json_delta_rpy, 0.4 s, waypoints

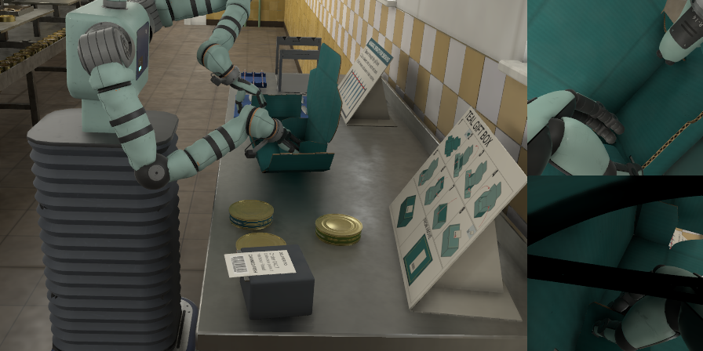R 539 -92 34, 78 -12 -61, 16 99 0, 0, tips 17 32 104, 17 42 104, 3 40 103. L 390 43 107, 8 1 -100, -99 -10 -8, 34, tips 13 -16 104, 18 -63 106, 3 -63 105. Base. Camera 380 -1629 610, 3 92 -39, 100 -2 3

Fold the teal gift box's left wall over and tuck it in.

{"right": {"position": {"x": 1.2, "y": 0.0, "z": -2.2}, "rotation": {"roll": 0.1, "pitch": -0.4, "yaw": 0.1}, "thumb": {"thumb_x": 3.6, "thumb_y": 31.1, "thumb_z": -17.0}, "index": {"index_x": -1.0, "index_y": -18.8, "index_z": -11.4}, "middle": {"middle_x": 1.7, "middle_y": -12.9, "middle_z": -9.7}}, "left": {"position": {"x": -0.9, "y": 0.2, "z": -5.5}, "rotation": {"roll": 0.5, "pitch": 0.1, "yaw": 0.0}, "grip": 0.35, "thumb": {"thumb_x": 0.0, "thumb_y": -4.0, "thumb_z": 0.0}, "index": {"index_x": 0.0, "index_y": 5.0, "index_z": 0.0}, "middle": {"middle_x": 0.0, "middle_y": 5.0, "middle_z": 0.0}}, "base": {"forward": 0.0, "left": -0.1, "turn_left": 0.0}}
